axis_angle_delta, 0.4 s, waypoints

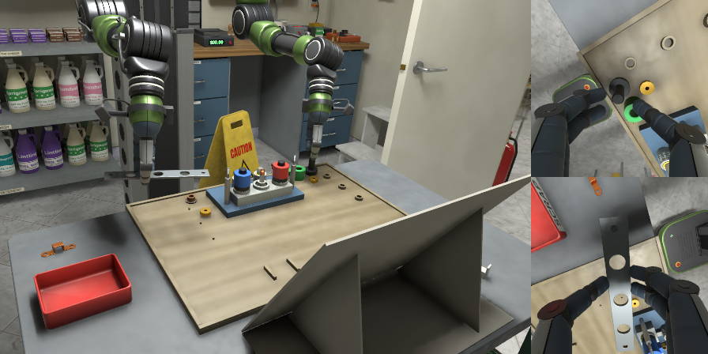R 613 -265 139, -7 -6 -100, -96 27 6, 22, tips 0 -20 145, 12 19 146, -12 19 146. L 545 194 81, -4 3 -100, 83 -56 -5, 32, tips 0 25 145, 12 -24 147, -12 -24 146. Base. Camera 1354 -480 523, -74 49 -45, 52 85 7

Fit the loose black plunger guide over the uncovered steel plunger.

right position: 0.0 0.0 0.1; gripper: 0.7; thumb: 0.0 2.1 -0.8; index: 0.0 -1.7 -0.6; middle: 0.0 -2.0 -0.8
left position: 0.1 -0.1 -2.3; gripper: 1.8; thumb: 0.0 -0.7 0.0; index: 0.0 0.9 0.0; middle: 0.0 0.7 0.0
base: 0.0 0.0 0.0
